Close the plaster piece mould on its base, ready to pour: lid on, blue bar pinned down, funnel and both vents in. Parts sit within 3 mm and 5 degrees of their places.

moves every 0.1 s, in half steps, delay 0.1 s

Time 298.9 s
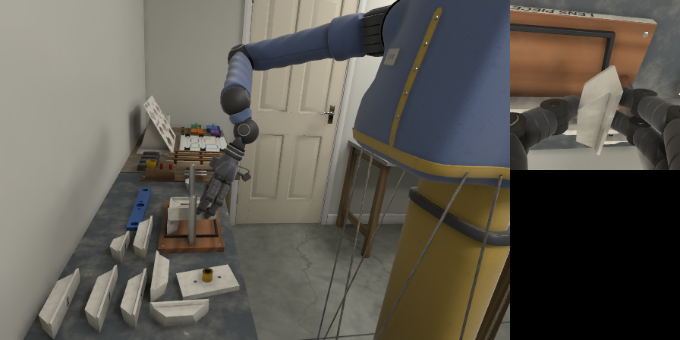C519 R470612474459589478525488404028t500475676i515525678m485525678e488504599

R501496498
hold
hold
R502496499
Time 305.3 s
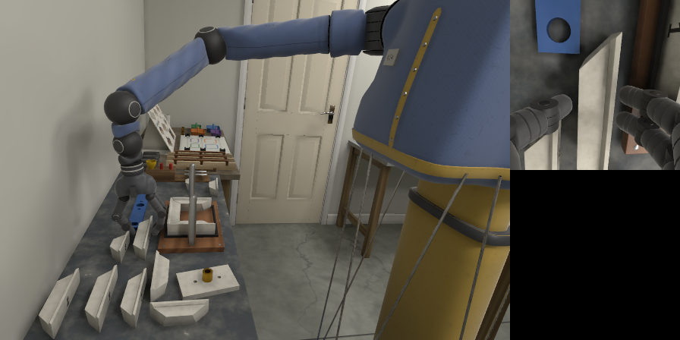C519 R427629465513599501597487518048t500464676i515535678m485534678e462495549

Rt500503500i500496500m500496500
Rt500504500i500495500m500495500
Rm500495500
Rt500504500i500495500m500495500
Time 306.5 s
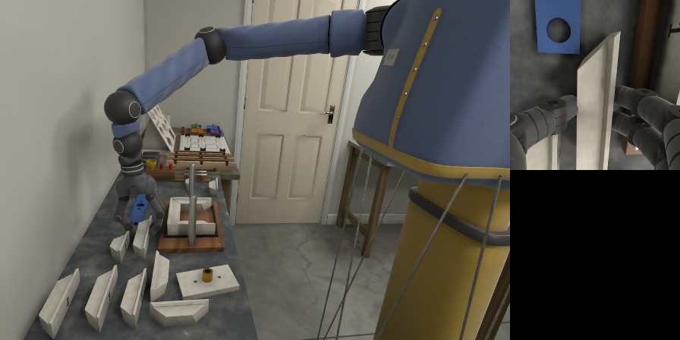C519 R427630465513599501597487518029t500473676i515525678m485525678e462495549

R504470501t500525490i500480493m500479493e498478501
R503446511e499466512
R506428524
R512422553500498500500
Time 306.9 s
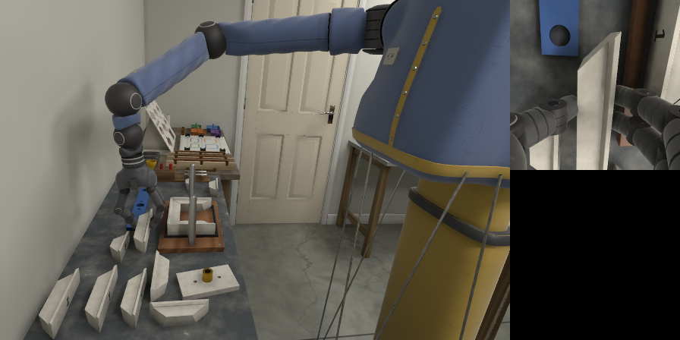C519 R427620468512599501597488518028t500474676i515524677m485525678e463488554

R523428579e519454578
R542444595e525438586
R560460596e534450593
R579474587501502498500e540474594
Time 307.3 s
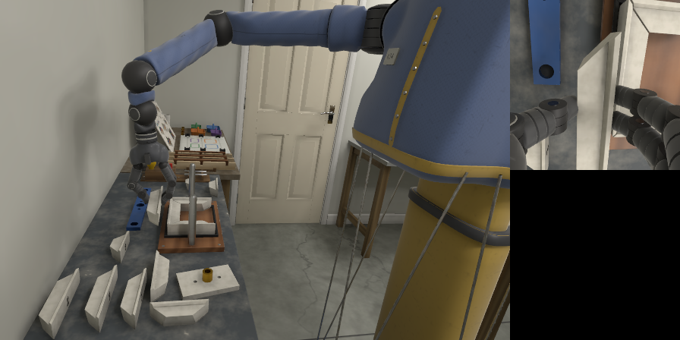C519 R435608487512599502597488519028t500474676i515524677m485525678e469476573

R594488572
R606496553
R613504534e532510557
R604510515e521510535
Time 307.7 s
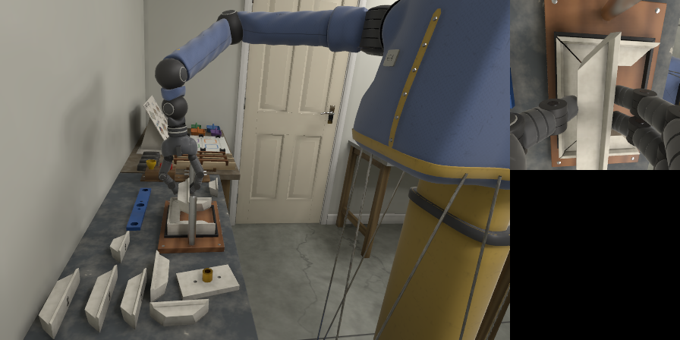C519 R453608498512599502598488519028t500474676i515524677m485525678e476476587

R587512502
R559514496
R533512495
R516506496501500498500
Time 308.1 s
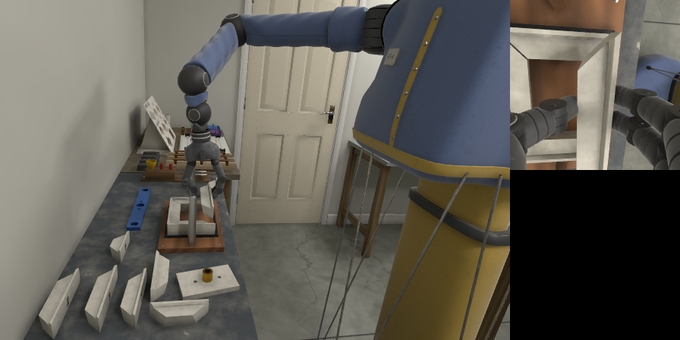C519 R469611499512599502597488519028t500474676i515524677m485525678e479479592

hold
R502496499
hold
hold
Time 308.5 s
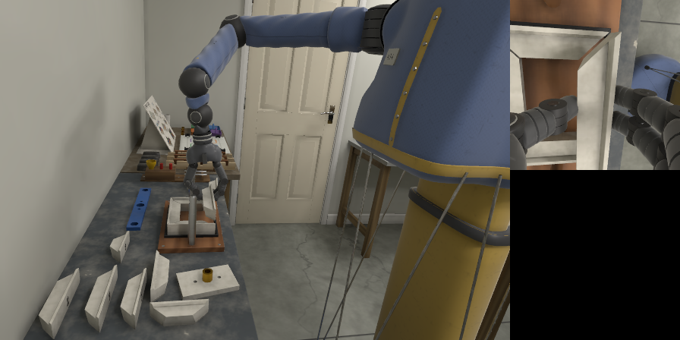C519 R470612499513599502597487518028t500474676i515524677m485525678e479479592

R506504502499500496500
R508516502498502493500
R506532502497502495500
R504540501
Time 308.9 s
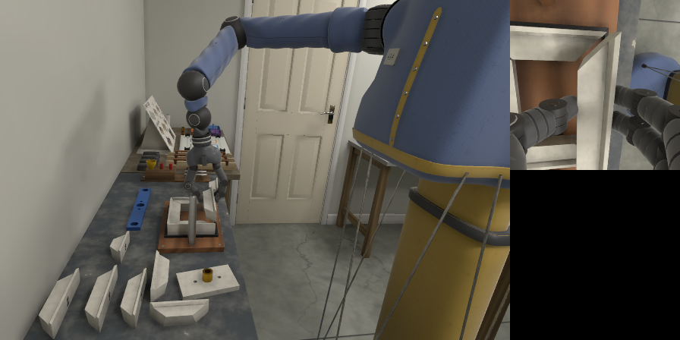C519 R471616500516599501597484518028t500474676i515524677m485525678e480482592

R502540499
R501534498
R501524498e498514493
R501514498e499504498
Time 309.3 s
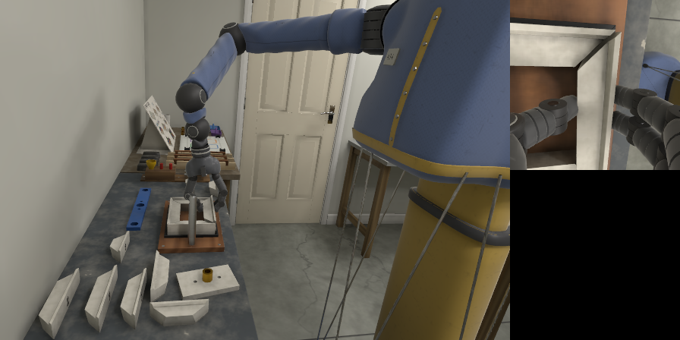C519 R470624500517599501597484518028t500474676i515524677m485525678e479486591

hold
hold
hold
hold
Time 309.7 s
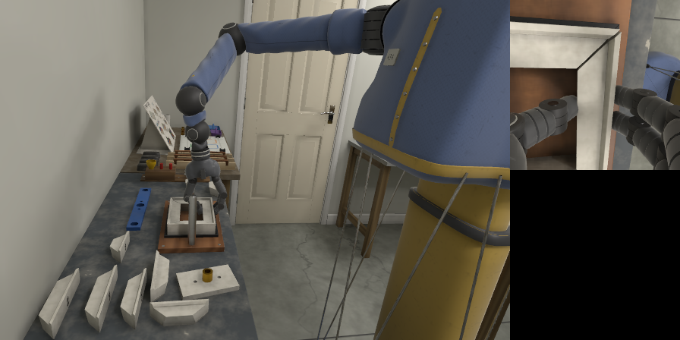C519 R470625499516599500597484518028t500474676i515524677m485525678e479486590

R502498499t500513496i500490497m500489497
Rt500499500i500499500m500499500
Rt500498500i500501500m500501500
Rt500498500i500502500m500502500
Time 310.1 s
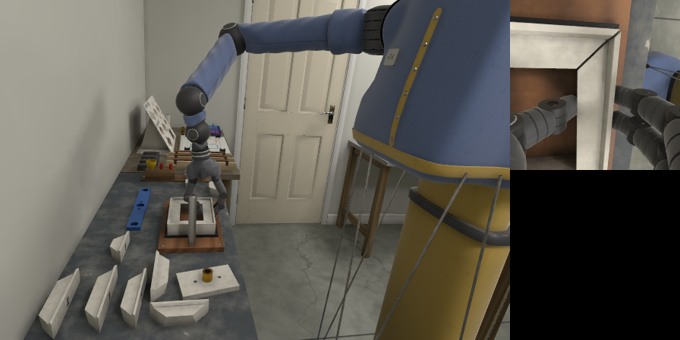C519 R470625499516599500597484518031t500472676i515525678m485526678e479486590

Rt500497500i500504500m500504500
Rt500494500i500507500m500507500
Ri500507500
hold
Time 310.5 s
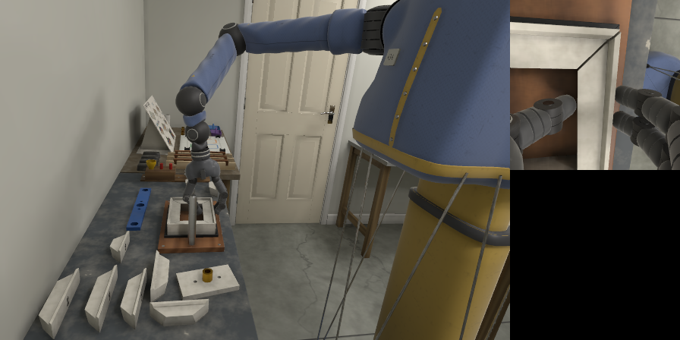C519 R470625499516599500597484518041t500467676i515531678m485531678e479486590

hold
Rt500499501
R502490499
R502480499
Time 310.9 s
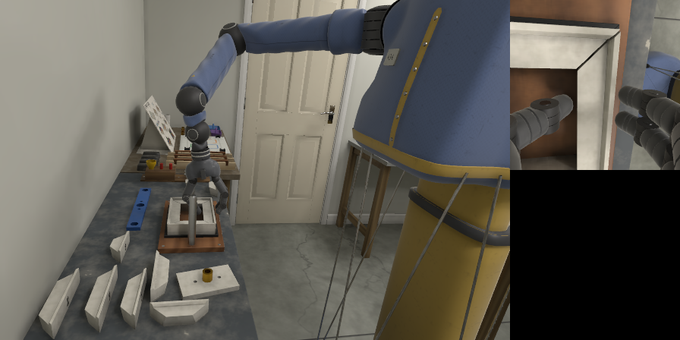C519 R470625499516599500597484518047t500464676i515534678m485534678e479486590

R503460497500498500500
R504436495
R511418482504490501500
R523410463508478502500
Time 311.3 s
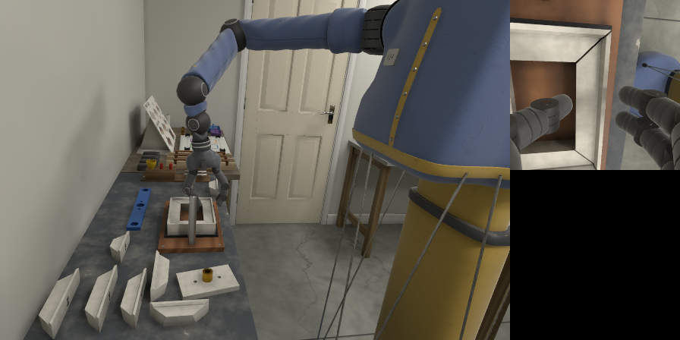C519 R471615499516599501597484519047t500464677i515534678m485534678e480483592

R535416435512468501500
R542432410514460502500e436454380
R544452396513454504500e433460354
R541470393513456506500e440474346
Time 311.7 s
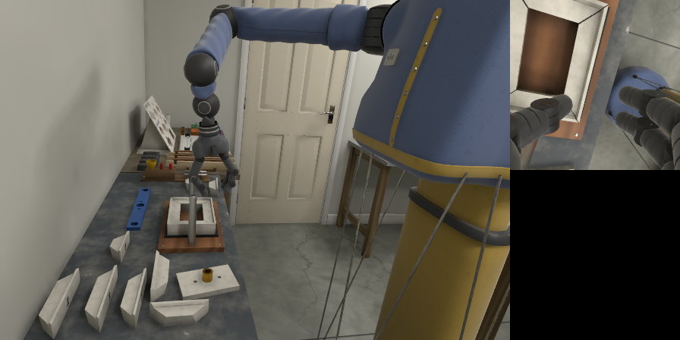C519 R478600485512599511590484541047t500464677i515534678m485534678e471473577

R538482396513458506500e451490345
R534490395512460508500e459496337
R530498394510460509500e469496337
R523502390508460509500
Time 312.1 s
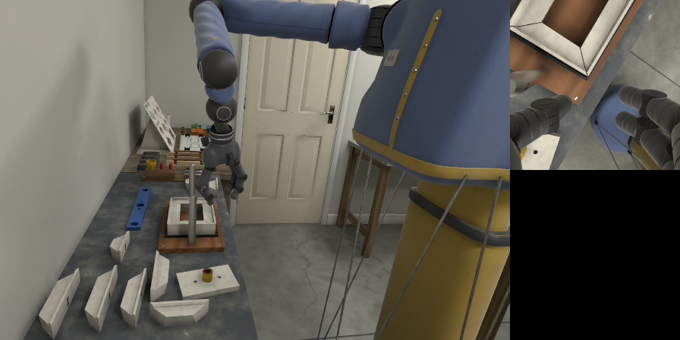C519 R485597461500597523572484568047t500464677i515534678m485534678e458468534

R522510388508458509500
R516514386509458511500
R509514382506456514500e514504340
R505520379506454514500e522506344
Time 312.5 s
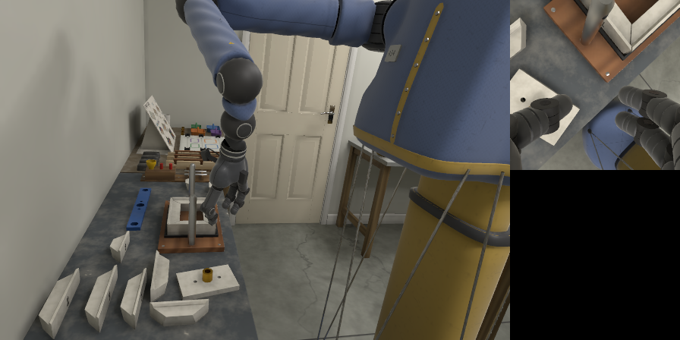C519 R487599439487596527552483584047t500464677i515534678m485534678e457470507

R498522381504456514500e527504360
R492524381504456514500
R487534384502456515500
R483538391500456515500e541492391
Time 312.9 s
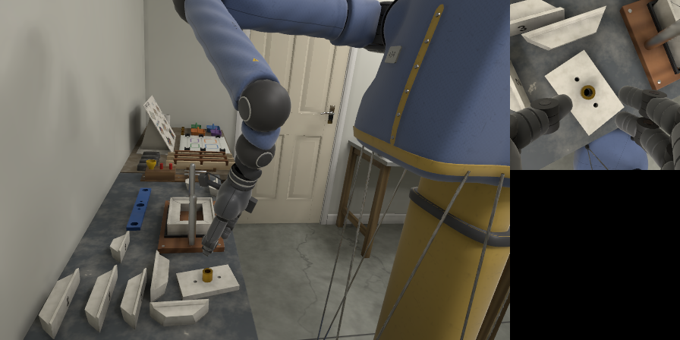C519 R486605414470592524524483596047t500464677i515534678m485534678e463470475

R477538400500458515500e541480399
R476536416499462512500e533496426
R477536433497466512500e518518457
R485540458498476508500
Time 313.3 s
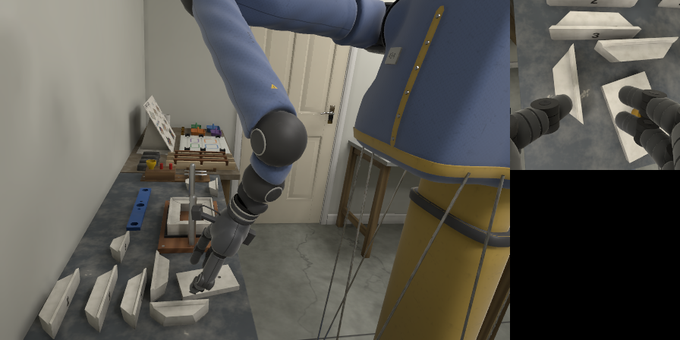C519 R481613394456589514497483598047t500464677i515534678m485534678e471469453

R488528478497488503500
R494522492
hold
R504500501
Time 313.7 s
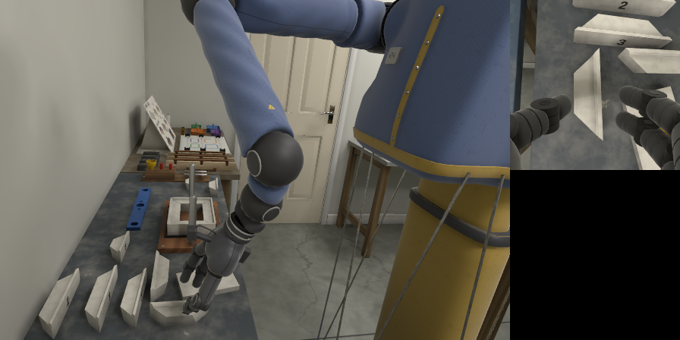C519 R478619389453588510489484598047t500464677i515534678m485534678e473474450

hold
hold
hold
hold
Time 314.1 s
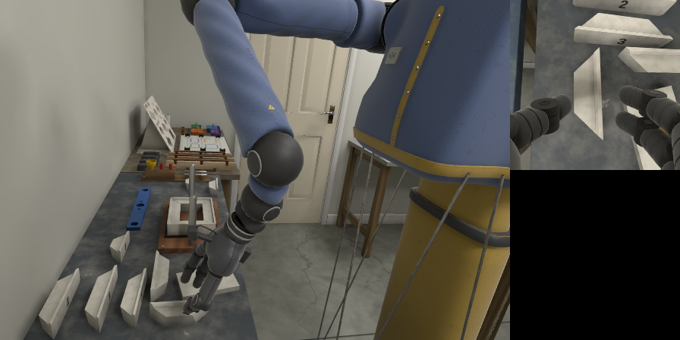C519 R478619389453588509489484598047t500464677i515534678m485534678e473474450

R502500501
hold
hold
hold
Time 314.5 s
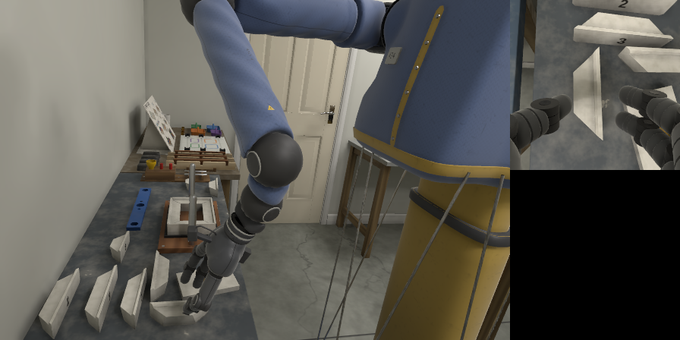C519 R478620389453588509489484598047t500464677i515534678m485534678e473475450

R506508500
R511520499
R509534498
R504542499
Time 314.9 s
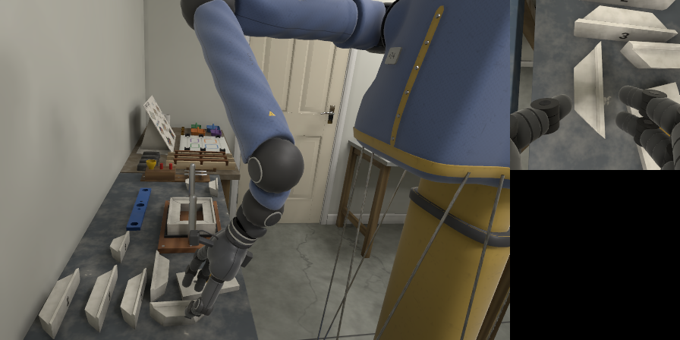C519 R479623389453588509489484598047t500464677i515534678m485534678e473477450

R502538501
R502528501
hold
R502502501
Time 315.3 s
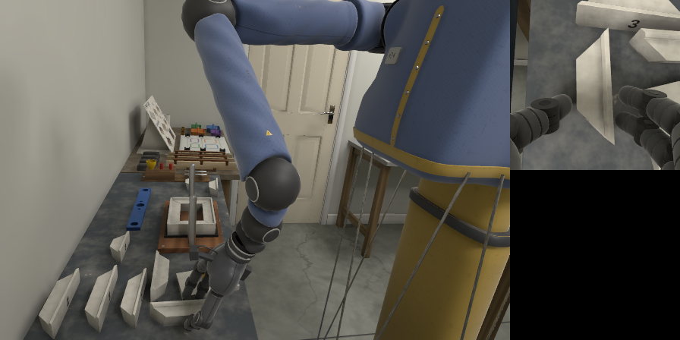C519 R479630389453588509489484598047t500464677i515534678m485534678e474483448

R502498501
hold
Rt500505500i500496500m500495500
Rt500506500i500495500
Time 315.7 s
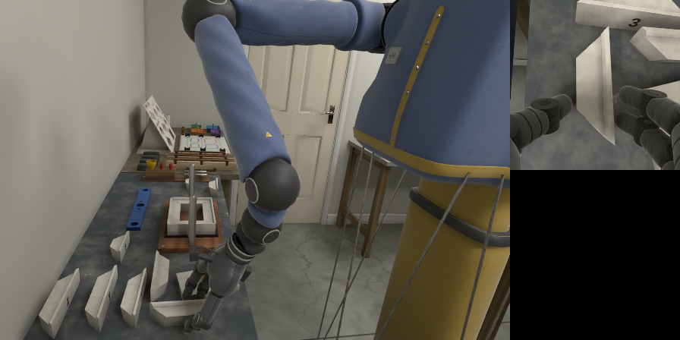C519 R479630389453588509489484598046t500465677i515534678m485533678e474483449

Rt500506500i500495500m500494500
Rt500506500i500495500m500494500
Rt500506500i500495500m500494500
Rt500502500i500495500m500494500
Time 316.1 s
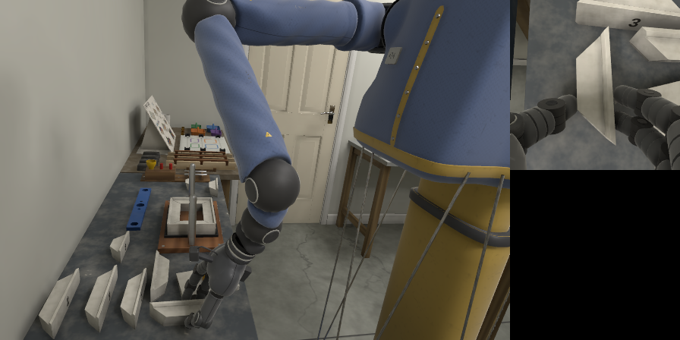C519 R479630389453588509489484598033t500472677i515528678m485527678e474483449

Rt500500499i500495500m500499499
Rt500507498i500497499m500495498
Rt500519494i500490497m500488496
Rt500528489i500484494m500481493
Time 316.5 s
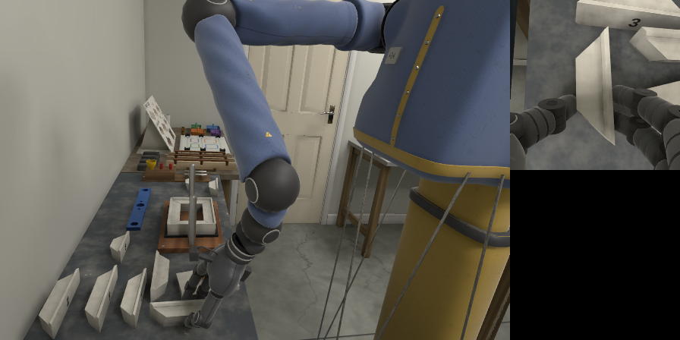C519 R479630389453588509489484598030t500472677i515525678m485525678e474483449

R502496499t500529488i500480493m500478492
R502486501
R505472504
R513454514i500479492
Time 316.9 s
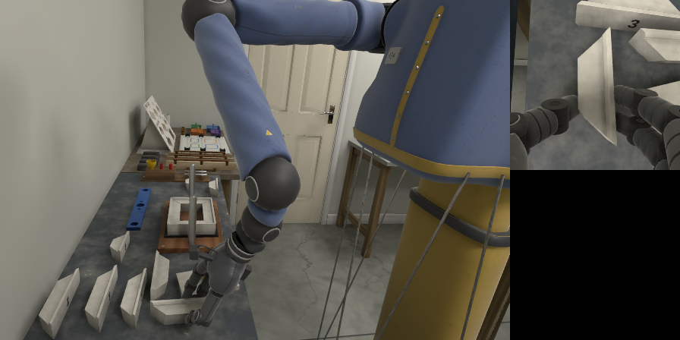C519 R479629389453588509489484598028t500475676i515525678m485525678e474483449

R525440528
R539438553e488452521
R553446577e487456525
R554456594e485464531
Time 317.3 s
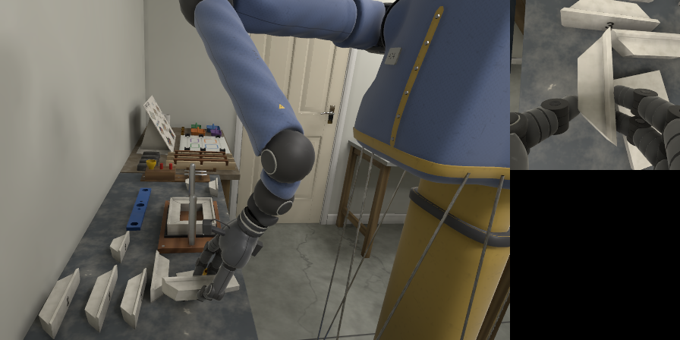C519 R485618398453588509489484598028t500475676i515525678m485525678e472474452

R550464602e497442512
R545472606e500442508
R539476611e495458519
R532484615
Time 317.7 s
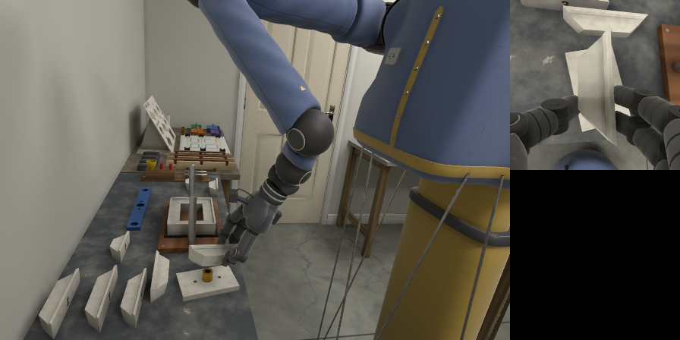C519 R495611419453588508489485598028t500475676i515525678m485525678e471463455

R520486618
R512490620
R505490616
R496492601e476492568
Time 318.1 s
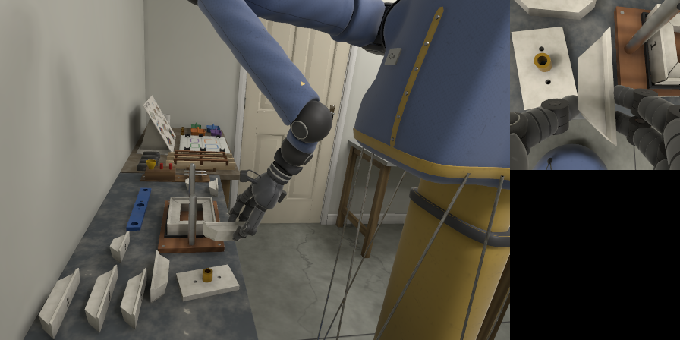C519 R499609444453588508489485598028t500475676i515525678m485525678e467460465

R493494583
R488496578e475512587
R479496590e468512626
R467498603
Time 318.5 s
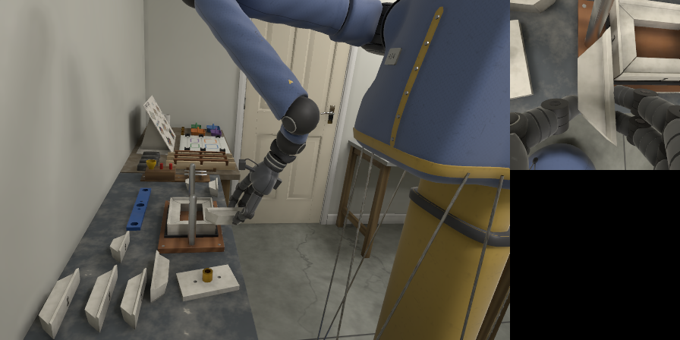C519 R496608463453588509489484598028t500475676i515525678m485525678e462460480

R459498601
R459500592
R456498583e500484662
R451500576
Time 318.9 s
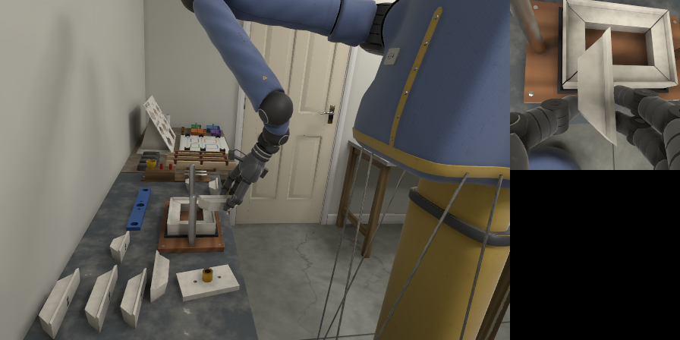C519 R486609486453588509489484598028t500475676i515525678m485525678e458459520

R446500572502502501500
R441502568
R437504567e543490679
R439506562e548492661
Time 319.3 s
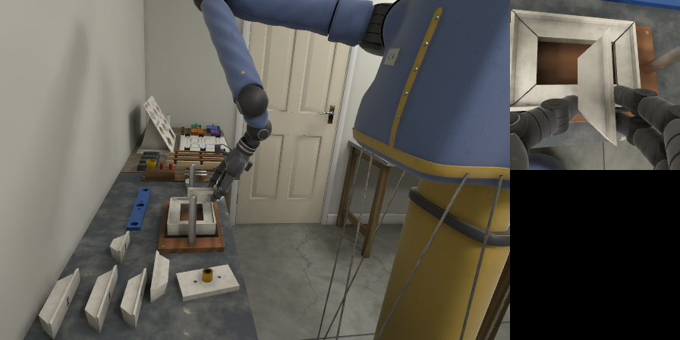C519 R475610500453588510490483598028t500475676i515525678m485525678e461456545

R442506552e549500641
R455508535e540514607
R472508519e531524580
R488504507499500502500e521518550
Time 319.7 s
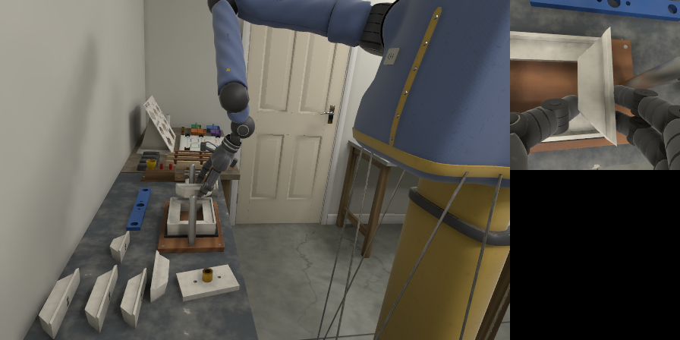C519 R463612510453588510490483598028t500475676i515525678m485525678e470456572

hold
R501496498
hold
hold
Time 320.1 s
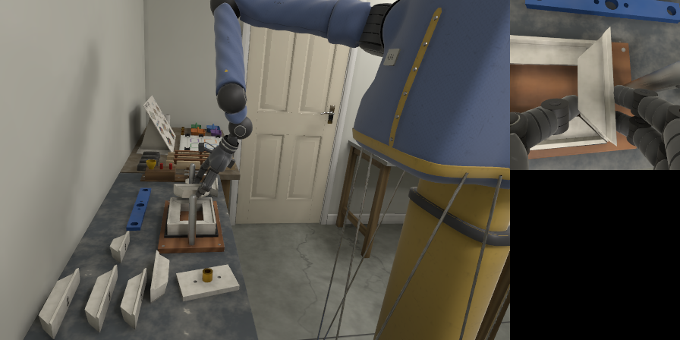C519 R462613511453588510490484598028t500475676i515525678m485525678e472459576

hold
R503496497
R504494495
hold
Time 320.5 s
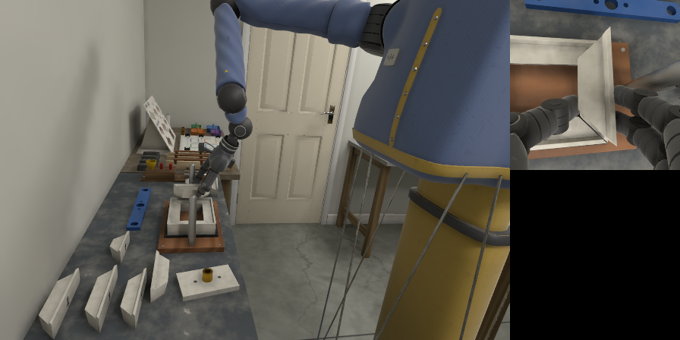C519 R462613511453588510490484598028t500475676i515525678m485525678e472459576

hold
hold
R503500497504500501500e498514499
R504504495508500502500e493520488
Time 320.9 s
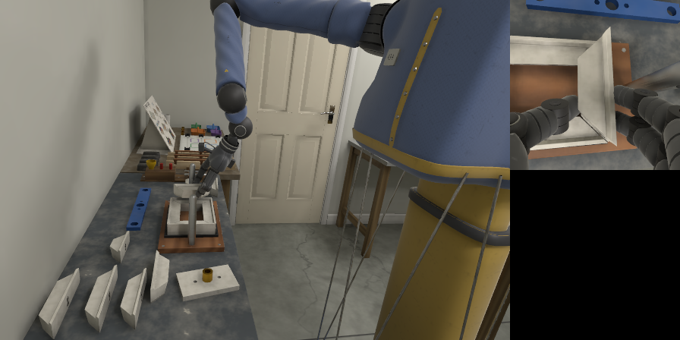C519 R462612511453588510490483598028t500475676i515525678m485525678e471459576

R504512495510500501500e488530478
R503518497510500501500e489536480
R503518497e495538496
R505514497e504536516
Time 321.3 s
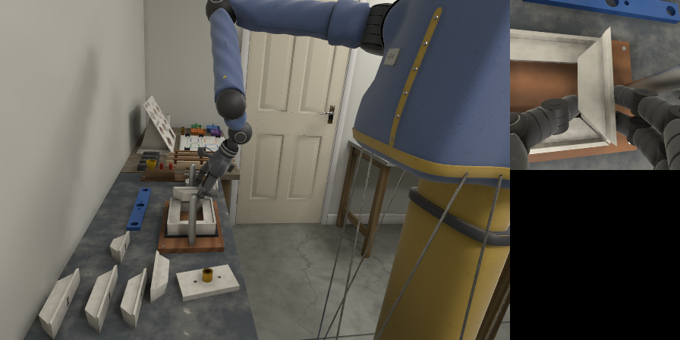C519 R462616510453587515490477597028t500475676i515525678m485525678e468464571

R504506499e505524520
hold
hold
hold
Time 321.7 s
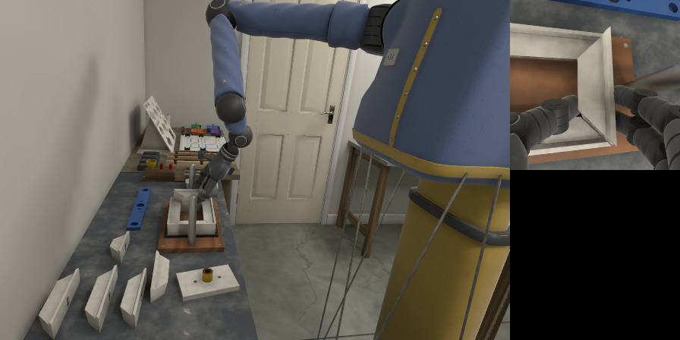C519 R462618510452587516490477597028t500475676i515525678m485525678e469469572

R503494497e510512524
R503494497e515516535
R503494497498500499500e518518538
Re517524542
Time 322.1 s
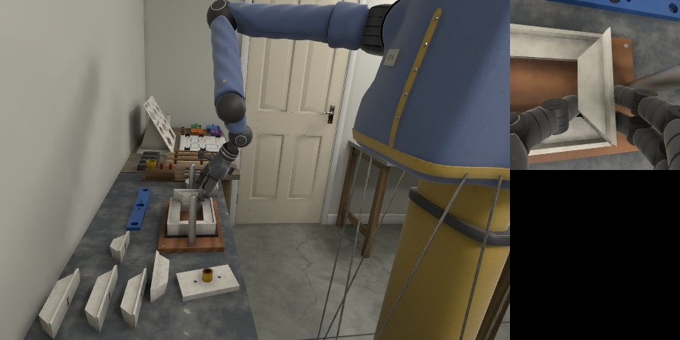C519 R462617510452587515490477597028t500475676i515525678m485525678e469470573

R502498499e518528538
R502500499e514524531
hold
hold
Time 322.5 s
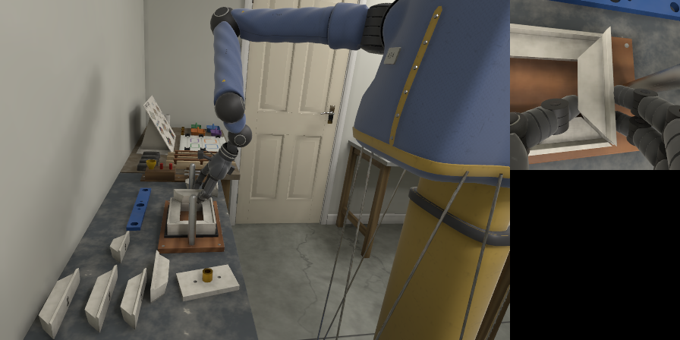C519 R462617510453587515490478597028t500475676i515525678m485525678e472475579

hold
hold
Rt500520492i500484494m500484495
Rt500507498i500494499m500494499
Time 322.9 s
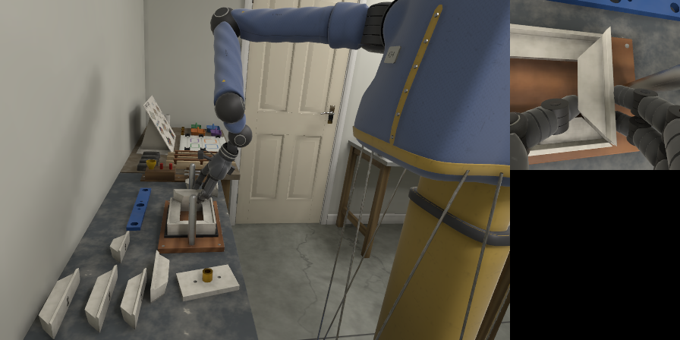C519 R462617510453587515490478597028t500475676i515525678m485525678e472475579

Rt500499500i500501500m500501500
Rt500498500i500502500m500502500
Rt500497500i500503500m500503500
Rt500497500i500504500m500504500
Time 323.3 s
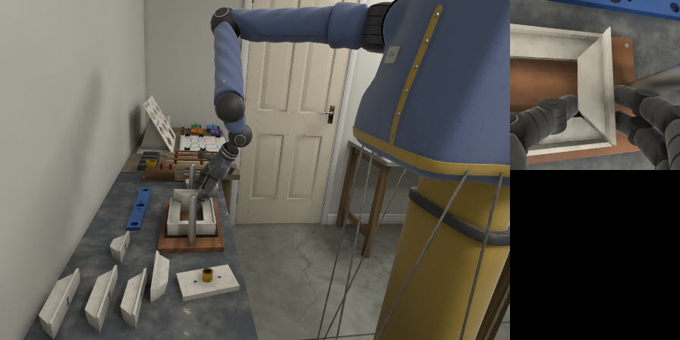C519 R462617510453587515490478597033t500472677i515527678m485527678e472475579

Rt500492500i500508500m500507500
Rt500494500i500506500m500505500
Ri500503500
hold
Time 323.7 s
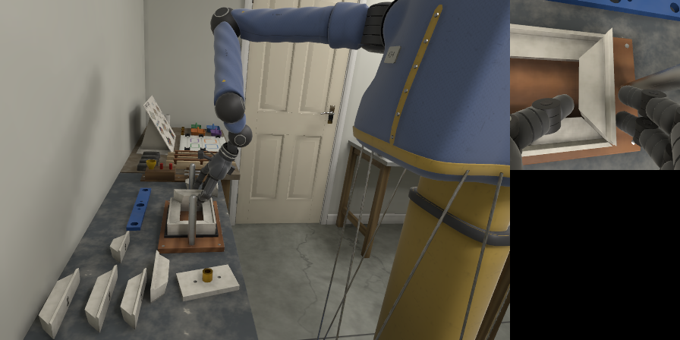C519 R462617510453587515490478597047t500465677i515534678m485533678e472475579

hold
R503486497e509504521
R503472497e514506531
R506454500500502500500e517498534
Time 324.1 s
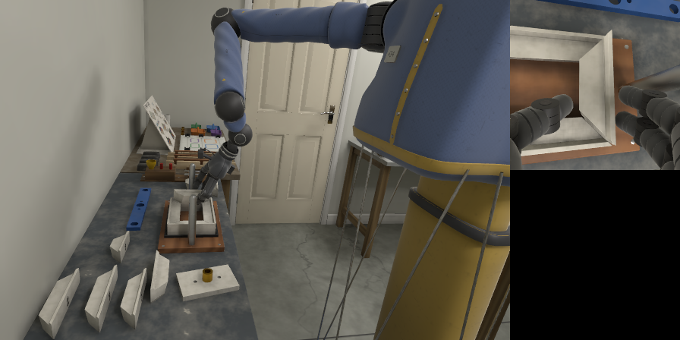C519 R462615510453587515490478597047t500465677i515534678m485534678e473475581

R510440503500506500500e509478521
R521434508500520500500e492448483
R532442518500536500500e479444457
R545458532500552500500e474444438
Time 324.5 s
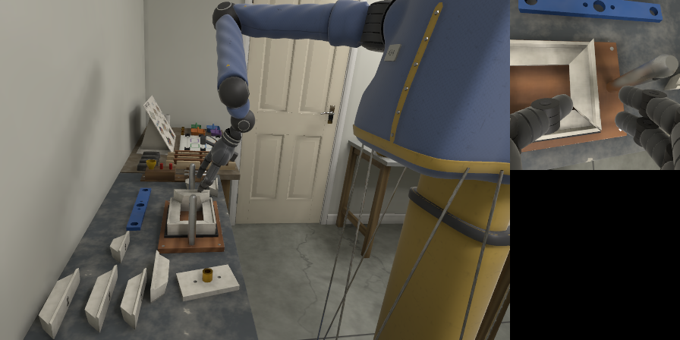C519 R465604512454587518499479598047t500465677i515534678m485534678e473470581

R553478548500562500500e473436426
R549496562500568500500e484452448
R542508570500572500500e498470477
R530514577500572500500e506472500
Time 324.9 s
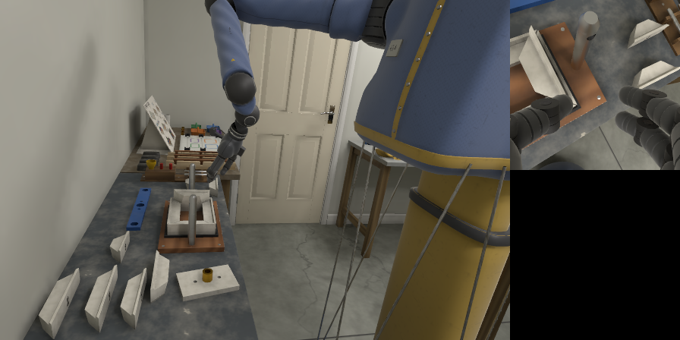C519 R476602525468588536547481586047t500465677i515534678m485534678e468457568

R517522580500572500500e514488525
R502530580500572500500
R492540581500572500500
R475542580499570502500e537540581
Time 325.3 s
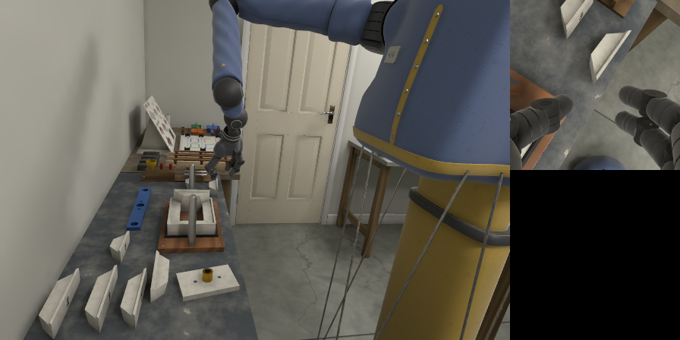C519 R477607540487588546580482557047t500465677i515534678m485534678e470456574

R465542578499568502500e538542577
R465540565499558502500e531540559
R466532546499546502500
R478522527501528502500
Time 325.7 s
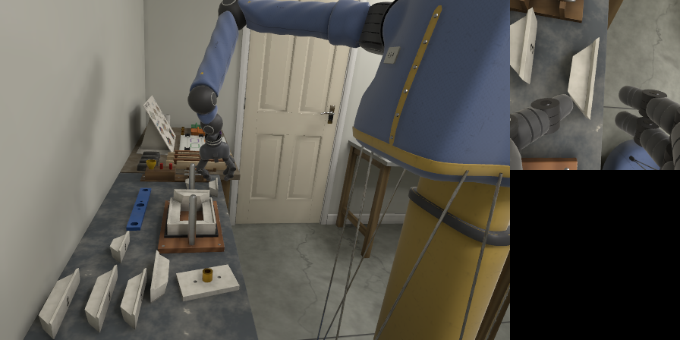C519 R470617556510588546598483512047t500465677i515534678m485534678e478465590

R488516513501514502500
R495508503
hold
hold
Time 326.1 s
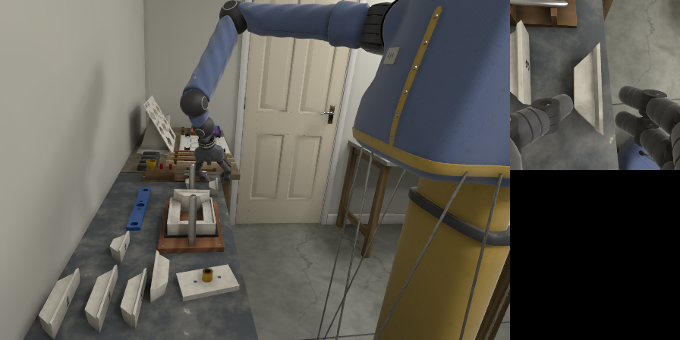C519 R468620558512588546598483506047t500465677i515534678m485534678e479467591

hold
R502508501
R502520501
R502532501
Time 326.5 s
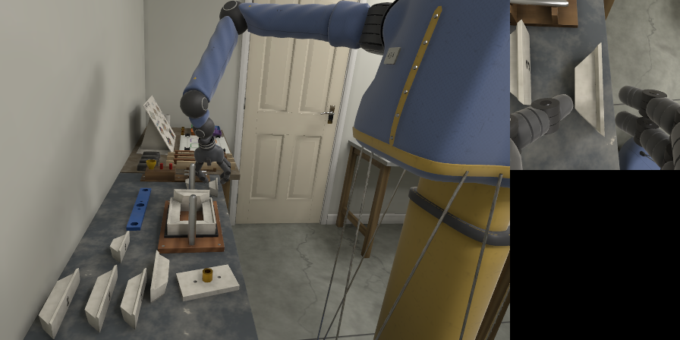C519 R468622559512588546598484506047t500465677i515534678m485534678e478468590

R502540499
R501536498
R502524499
R502508499e498504499
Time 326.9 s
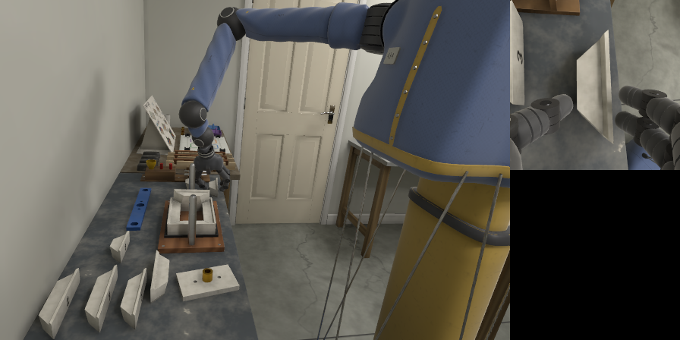C519 R467630559512588546598483506047t500465677i515534678m485534678e477473588

hold
R502498499
hold
hold
